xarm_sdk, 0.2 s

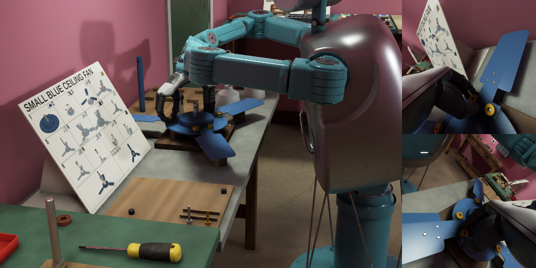R 502 -88 78, 1 1 -100, -19 98 1, 19, tips 14 29 125, 24 63 125, 6 63 125. L 607 13 76, 0 0 -100, -51 -86 0, 20, tips 15 -29 124, 24 -64 125, 7 -64 125. Base. Camera 146 1512 616, 22 -91 -36, -97 -23 -2
right.set_servo_cartesian([502.4, -87.7, 77.8, 179.6, 0.4, -169.1])
right.set_gripper_position(169)
right.move_thumb(14.4, 29.0, 124.6)
right.move_index(24.2, 63.4, 124.9)
right.move_middle(5.9, 62.7, 125.1)
left.set_servo_cartesian([607.4, 12.6, 76.1, -180.0, 0.0, -30.9])
left.set_gripper_position(173)
left.move_thumb(15.2, -29.5, 124.1)
left.move_index(24.3, -64.0, 125.3)
left.move_middle(6.5, -64.1, 125.0)
base.move(0.0, 0.0, 0.0)

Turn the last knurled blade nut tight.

right.set_servo_cartesian([502.4, -87.4, 76.2, 180.0, 0.3, -169.1])
right.set_gripper_position(164)
right.move_thumb(15.0, 31.5, 124.6)
right.move_index(24.2, 62.0, 125.4)
right.move_middle(6.0, 63.7, 126.2)
left.set_servo_cartesian([607.7, 12.5, 76.0, -179.9, -0.1, -31.0])
left.set_gripper_position(160)
left.move_thumb(15.2, -30.9, 124.1)
left.move_index(24.3, -62.1, 125.3)
left.move_middle(6.5, -62.6, 125.0)
base.move(0.1, 0.0, 0.0)
